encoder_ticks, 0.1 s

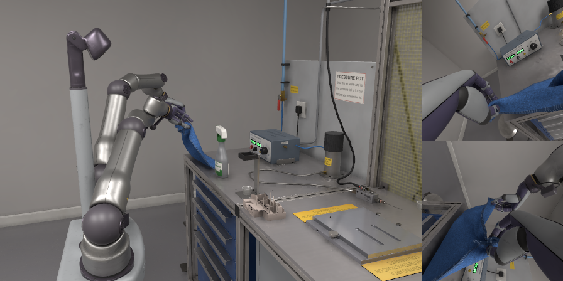R joints -73 71 47 -67 32 11, 404 491 1109, 80 7 -59, 3 99 16, 3, tips 17 45 134, 24 64 137, 6 65 137, -13 61 134. L joints 43 11 67 11 48 -38, 397 680 1092, 14 6 -99, -94 -30 -15, 3, tips 18 -44 134, 24 -64 137, 6 -64 137, -13 -61 134. Camera 70 -1231 1443, 25 94 -23, 97 -25 -1
1217,2853,2582,1285,2414,2173,3,17,45,134,24,64,137,6,65,137,-13,61,134,2542,2173,2811,2168,2598,1620,3,18,-44,134,24,-64,137,6,-64,137,-13,-61,134

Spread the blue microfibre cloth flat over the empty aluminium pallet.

1193,2790,2606,1342,2440,2147,0,17,50,133,24,59,135,5,62,136,-13,62,134,2550,2113,2819,2192,2638,1607,0,18,-50,132,24,-60,136,5,-63,136,-13,-61,134
